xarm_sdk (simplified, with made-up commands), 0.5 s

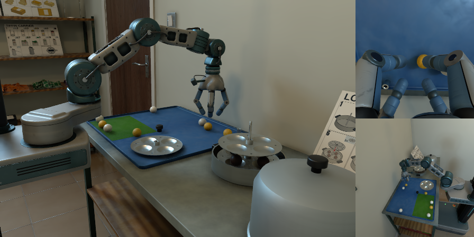R 695 -9 917, -1 0 -100, 69 72 -1, 44, tips 0 -32 157, 31 0 157, 0 32 157, -31 0 157. Base. Camera -79 -905 1243, 54 79 -29, 83 -56 1
arm.set_servo_cartesian([694.9, -8.9, 916.6, -179.6, -0.3, 136.4])
arm.set_gripper_position(234)
arm.move_thumb(0.0, -31.5, 157.1)
arm.move_index(31.4, 0.0, 157.5)
arm.move_middle(0.0, 31.7, 157.1)
arm.move_ring(-31.4, 0.0, 157.1)
base.move(0.0, 0.0, 0.0)

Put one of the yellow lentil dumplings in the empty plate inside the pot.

arm.set_servo_cartesian([703.6, 15.8, 898.8, -179.9, -0.3, 136.4])
arm.set_gripper_position(235)
arm.move_index(31.8, 0.0, 157.4)
arm.move_middle(0.0, 32.2, 157.0)
arm.move_ring(-31.6, 0.0, 157.1)
